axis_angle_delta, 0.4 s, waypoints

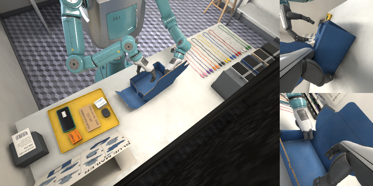R 477 -55 119, 3 -3 -100, 88 47 1, 70, tips 15 4 124, 21 89 125, 4 89 125. L 526 113 20, 45 -15 -88, -9 97 -21, 7, tips 14 -35 124, 21 -57 124, 4 -57 125. Base. Camera 892 -429 890, -38 32 -87, 56 83 6

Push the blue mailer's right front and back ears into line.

right position: 2.2 -6.1 -1.6; rotation: 0.08 0.05 -1.00 24.9; gripper: 7.0; thumb: 0.0 0.1 0.0; index: 0.0 0.0 0.0; middle: 0.0 0.1 0.0
left position: 0.0 0.0 -0.1; gripper: 0.0; thumb: 0.0 -0.3 -0.1; index: 0.0 0.0 0.0; middle: 0.0 0.3 -0.1
